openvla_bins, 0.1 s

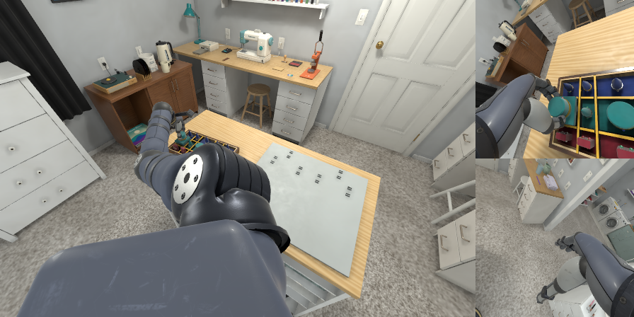R 459 250 104, 0 69 72, 98 -13 13, 96, tips 15 -12 123, 21 106 124, 4 106 125, -13 107 122, -28 104 102. L -284 -123 947, 0 70 71, 6 71 -70, 35, tips 15 -21 124, 23 -72 125, 6 -71 125, -10 -43 56, -22 -42 51. Base. Head 79 46. Camera 1541, 0 -69 -72

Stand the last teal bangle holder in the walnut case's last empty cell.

128 128 128 128 128 128 255 128 128 128 128 128 128 128 128 128 128 128 128 128 128 128 128 129 129 128 127 128 54 128 128 128 128 128 128 128 128 128 128 128 128 128 128 128 128 128 128 128 128
